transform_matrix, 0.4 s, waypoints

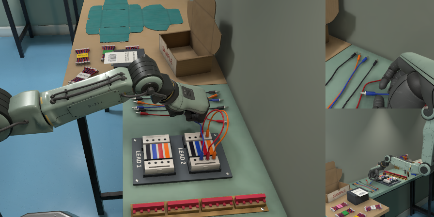R 556 169 33, 0 35 -94, 100 5 2, 6, tips 22 38 129, 24 75 131, 8 52 90, -13 48 80. Base. Camera 416 -525 633, 8 77 -64, 100 -9 1
matrix: -0.053 0.999 -0.003 0.556 0.937 0.051 0.345 0.169 0.345 0.015 -0.938 0.033; gripper: 0.006; thumb: 0.022 0.038 0.129; index: 0.024 0.075 0.131; middle: 0.008 0.052 0.090; ring: -0.013 0.048 0.080
base: 0.000 0.000 0.000

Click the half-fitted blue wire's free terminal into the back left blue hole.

matrix: -0.035 0.999 -0.014 0.559 0.910 0.038 0.414 0.158 0.414 0.002 -0.910 0.020; gripper: 0.007; thumb: 0.022 0.037 0.129; middle: 0.007 0.053 0.089
